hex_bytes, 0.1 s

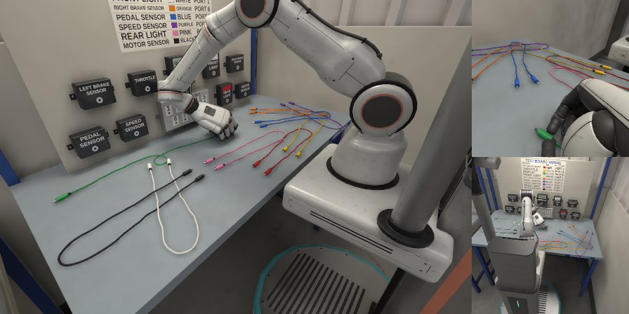R -60 423 908, 15 86 49, 96 0 -28, 2, tips 25 47 155, 26 79 157, 9 62 105, -14 57 94, -30 55 84. Base. Camera 422, -1 52 86, 100 2 0

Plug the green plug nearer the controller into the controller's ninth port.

800800800800800800FFF80C85F7D28157AF7D28017F97DF8018007E68048007E7800800800
